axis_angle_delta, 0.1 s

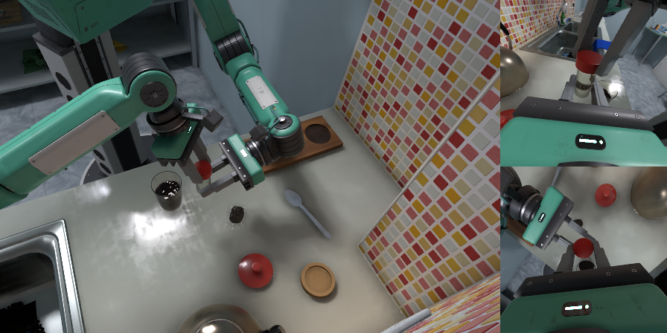R 542 -206 205, 32 11 -94, 33 -94 0, 37. L 543 -208 151, -43 -86 -25, -89 45 0, 29. Base. Camera 809 -491 755, -28 51 -81, 83 56 7

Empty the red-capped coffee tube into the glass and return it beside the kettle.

right gripper: 0.1
left position: 0.0 0.0 0.0; gripper: 0.1
base: 0.0 0.0 0.0
